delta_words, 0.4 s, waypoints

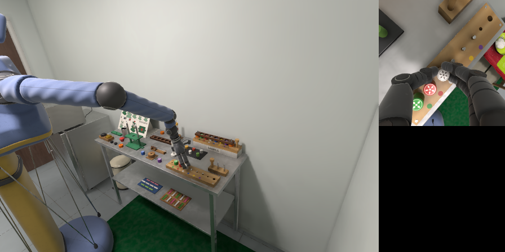R -78 798 1079, 29 95 -11, 6 -14 -99, 12, tips 0 -19 174, 15 8 173, -15 24 177. Base. Camera 1702, -3 43 90, 100 8 0

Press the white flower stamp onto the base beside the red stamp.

R left 1 down 21 near 1 cw 1 close 12t500527487i500489495m500473491 B500500500
